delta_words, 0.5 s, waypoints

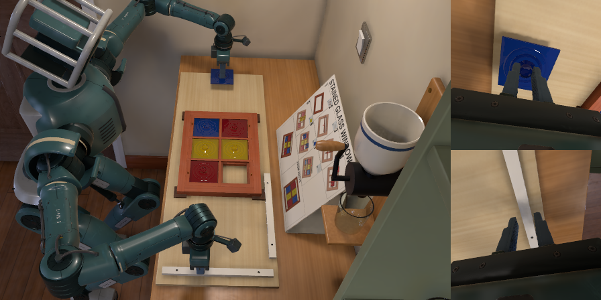R -23 1053 544, 0 100 0, -1 0 -100, 28. L 30 1051 1343, 0 100 0, -1 0 -100, 20. Base. Camera 1118, 3 74 67, 100 -4 0

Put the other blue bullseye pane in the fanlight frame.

R right 0 L right 18 up 24 near 177 close 20 B500500500
